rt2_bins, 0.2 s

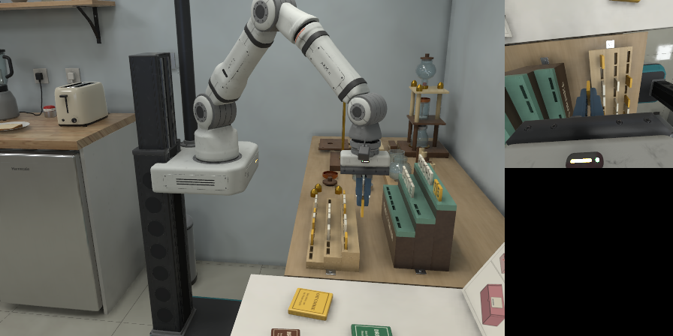R 516 -353 157, 0 0 -100, -100 0 0, 5. Base. Camera 445 -1396 577, -18 93 -31, 98 18 -3

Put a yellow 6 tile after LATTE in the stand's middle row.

0 159 135 142 128 128 128 255 128 128 128
